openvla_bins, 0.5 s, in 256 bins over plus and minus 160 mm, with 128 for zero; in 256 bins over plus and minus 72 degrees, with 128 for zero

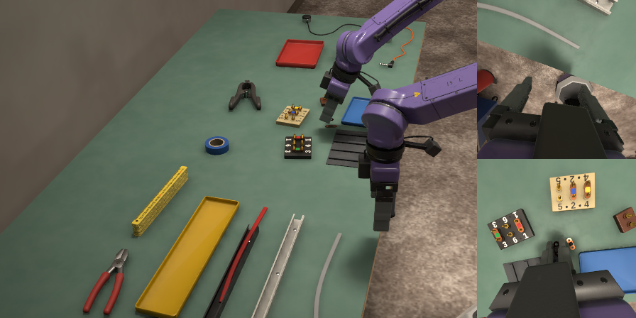R 232 -114 1672, -25 75 61, 31 -54 78, 12. L 274 95 1236, 5 84 55, 13 -55 83, 94. Camera 880, -5 -84 -55

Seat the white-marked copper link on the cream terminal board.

70 113 157 129 133 135 21 128 128 128 128 128 128 255
